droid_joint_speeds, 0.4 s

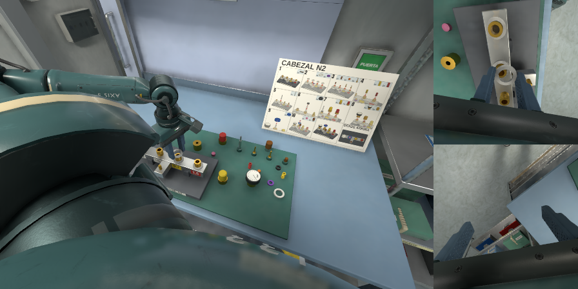R joints 117 56 -95 121 -68 98 -114, 357 -214 330, 0 0 -100, 0 100 0, 110. L joints 87 106 -102 130 -99 78 -58, 256 430 132, 0 0 -100, -99 -14 0, 32. Torso joints 493. Base. Head 47 46. Camera 84 59 562, 47 51 -72, 73 -68 0

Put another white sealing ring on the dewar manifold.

[0.00, 0.00, 0.00, 0.00, 0.00, 0.00, 0.00, 0.00, 0.03, 0.28, -0.04, -0.31, 0.06, -0.05, -0.59, 0.80, 0.001, 0.000, 0.000, 0.000, 0.00, 0.00]
